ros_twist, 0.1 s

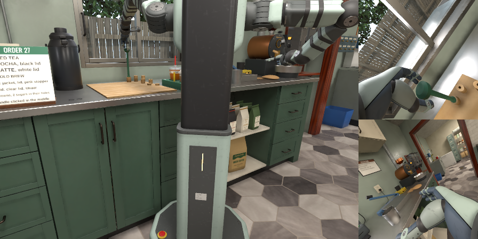R 416 -377 1092, 76 63 -18, 64 -77 0, 81, tips 13 -16 101, 18 94 102, 3 95 103, -11 95 99. L 605 561 1149, 1 0 -100, -86 -52 -1, 52, tips 13 -7 104, 20 -72 105, 5 -72 105, -9 -34 55. Base. Camera -902 2 1131, 95 12 -30, 12 -99 1

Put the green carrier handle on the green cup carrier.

right_twist: {linear: {x: 0.000, y: 0.000, z: 0.000}, angular: {x: 0.00, y: 0.00, z: 0.00}}
right_gripper: {position: 0.080}
right_thumb: {thumb_x: 0.000, thumb_y: 0.000, thumb_z: 0.000}
right_index: {index_x: 0.000, index_y: 0.000, index_z: 0.000}
right_middle: {middle_x: 0.000, middle_y: 0.000, middle_z: 0.000}
right_ring: {ring_x: 0.000, ring_y: 0.000, ring_z: 0.000}
left_twist: {linear: {x: 0.000, y: -0.003, z: 0.001}, angular: {x: 0.00, y: 0.00, z: 0.00}}
left_gripper: {position: 0.049}
left_thumb: {thumb_x: -0.001, thumb_y: -0.023, thumb_z: 0.000}
left_index: {index_x: 0.000, index_y: 0.000, index_z: 0.000}
left_middle: {middle_x: 0.000, middle_y: 0.022, middle_z: 0.000}
left_ring: {ring_x: 0.000, ring_y: 0.000, ring_z: 0.000}
cmd_vel: {linear: {x: 0.000, y: 0.000}, angular: {z: 0.00}}
